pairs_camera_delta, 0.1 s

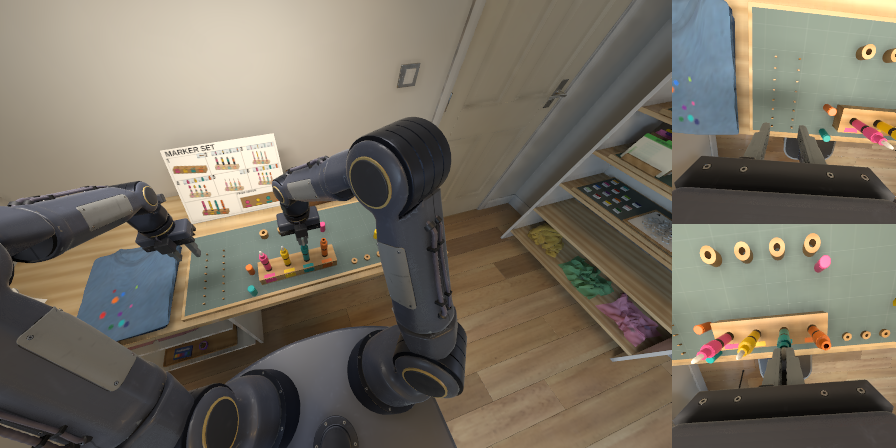R -103 50 695, 0 61 79, 96 -22 17, 6. L -422 87 638, 0 61 79, 96 -23 17, 40. Base. Camera 758, 0 -61 -79

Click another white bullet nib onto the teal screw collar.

R: position x=+0 y=+5 z=+7 grip=-6 | L: position x=+0 y=+0 z=+0 | base forward=+0 left=+0 turn_left=+0.0
